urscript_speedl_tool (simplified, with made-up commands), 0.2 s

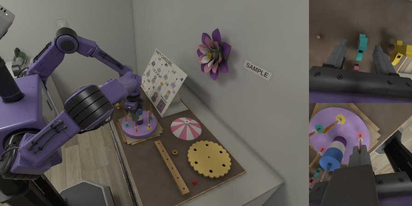R -100 606 636, 0 100 0, -28 0 -96, 5. L -171 703 902, 0 100 0, -92 0 -38, 57. Camera 755, 0 63 78, 100 1 0

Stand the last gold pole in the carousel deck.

right: speedl(in_tool([-0.001, -0.001, 0.019, 0.00, 0.00, 0.00]), a=5)
right: rq_move(255)
left: speedl(in_tool([0.000, 0.000, 0.000, 0.00, 0.00, 0.00]), a=5)
left: rq_move(101)
